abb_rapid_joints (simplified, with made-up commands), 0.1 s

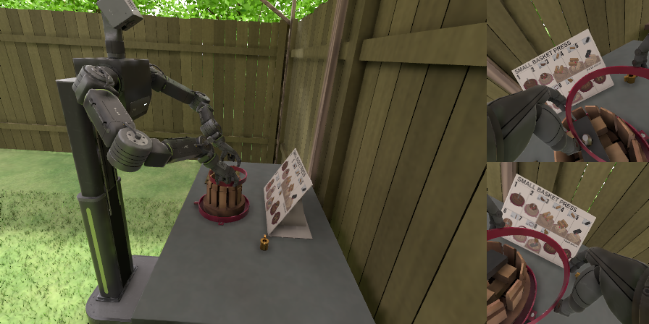R joints 53 45 -85 110 22 -59 91, 504 -115 223, 2 25 -97, 99 -10 0, 57, tips 6 5 104, 16 77 105, 5 74 105, -8 34 51, -18 34 47. L joints 59 35 -92 106 21 -64 98, 505 46 223, 2 -25 -97, -99 -10 0, 58, tips 6 -5 104, 17 -78 105, 5 -73 105, -9 -35 50, -18 -34 45. Torso joints 922. Base. Camera 581 -1043 715, -1 92 -39, 100 3 5
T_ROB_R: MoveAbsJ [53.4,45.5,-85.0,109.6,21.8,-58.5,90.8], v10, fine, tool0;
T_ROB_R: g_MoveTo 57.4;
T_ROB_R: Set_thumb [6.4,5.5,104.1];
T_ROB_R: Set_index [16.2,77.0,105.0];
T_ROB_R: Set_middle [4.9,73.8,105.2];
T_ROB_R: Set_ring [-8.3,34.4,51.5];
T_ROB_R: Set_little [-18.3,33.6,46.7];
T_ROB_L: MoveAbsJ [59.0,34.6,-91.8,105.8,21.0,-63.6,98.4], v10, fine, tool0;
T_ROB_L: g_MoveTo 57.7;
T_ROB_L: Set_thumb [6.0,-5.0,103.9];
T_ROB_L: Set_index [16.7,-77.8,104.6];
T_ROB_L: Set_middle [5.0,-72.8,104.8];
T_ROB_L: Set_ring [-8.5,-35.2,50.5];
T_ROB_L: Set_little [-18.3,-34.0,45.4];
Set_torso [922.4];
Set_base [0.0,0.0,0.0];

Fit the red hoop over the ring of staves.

T_ROB_R: MoveAbsJ [53.5,45.2,-85.1,109.5,22.1,-58.0,90.5], v60, fine, tool0;
T_ROB_R: g_MoveTo 57.3;
T_ROB_R: Set_thumb [12.4,4.6,104.9];
T_ROB_R: Set_index [20.2,74.0,105.4];
T_ROB_R: Set_middle [5.0,73.9,105.2];
T_ROB_R: Set_ring [-8.3,34.5,52.6];
T_ROB_R: Set_little [-18.0,33.7,47.3];
T_ROB_L: MoveAbsJ [59.0,34.1,-91.8,105.6,21.2,-63.3,98.3], v30, fine, tool0;
T_ROB_L: g_MoveTo 42.9;
T_ROB_L: Set_thumb [13.0,-7.5,104.9];
T_ROB_L: Set_index [19.7,-73.3,105.7];
T_ROB_L: Set_middle [5.0,-73.1,105.4];
T_ROB_L: Set_ring [-8.6,-35.4,50.4];
T_ROB_L: Set_little [-18.0,-33.9,45.0];
Set_base [-0.2,0.2,0.0];
